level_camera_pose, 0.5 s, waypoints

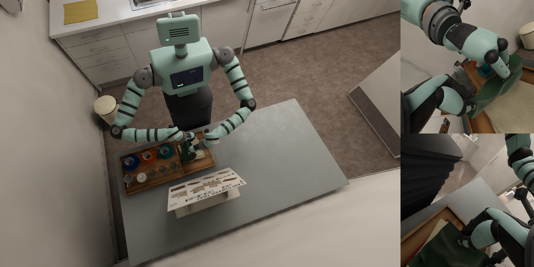R -86 1092 427, -7 100 -2, 95 7 32, 0, tips 13 30 105, 18 41 105, 5 42 106. L -61 1091 345, -9 100 -3, 94 9 32, 0, tips 12 -32 104, 18 -44 106, 3 -43 104. Base. Camera 2066, -2 92 40, 100 2 0
R478773357493600498595507532000t500500500i500500500m500500500 L485773336491600497594509532000t500500500i500500500m500500500 B500500500

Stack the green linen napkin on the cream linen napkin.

R488783360483598494593518532000t504529486i498483491m499488494 L494783339478597493592523531000t504474488i498519491m500506497
